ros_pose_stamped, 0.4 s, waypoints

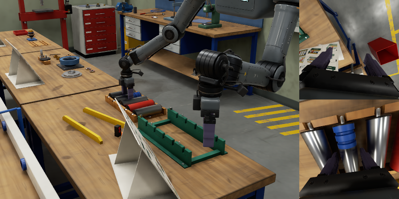R 269 -678 45, 0 0 -100, -7 100 0, 62. L 482 392 324, 0 0 -100, 57 82 0, 94. Base. Camera 1043 1130 789, -42 -83 -36, -89 46 -1
right_pose: {position: {x: 0.2689, y: -0.6778, z: 0.0450}, orientation: {x: 0.034, y: -0.999, z: -0.002, w: 0.002}}
right_gripper: {position: 0.0623}
left_pose: {position: {x: 0.4815, y: 0.3922, z: 0.3241}, orientation: {x: 0.301, y: 0.954, z: -0.001, w: 0.000}}
left_gripper: {position: 0.0940}
base: {forward: 0.0000, left: 0.0000, turn_left: 0.000}

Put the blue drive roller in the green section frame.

right_pose: {position: {x: 0.2689, y: -0.6777, z: 0.0350}, orientation: {x: 0.031, y: -1.000, z: 0.001, w: 0.001}}
left_pose: {position: {x: 0.4816, y: 0.3924, z: 0.3236}, orientation: {x: 0.301, y: 0.954, z: -0.001, w: 0.000}}
base: {forward: 0.0000, left: 0.0001, turn_left: 0.000}
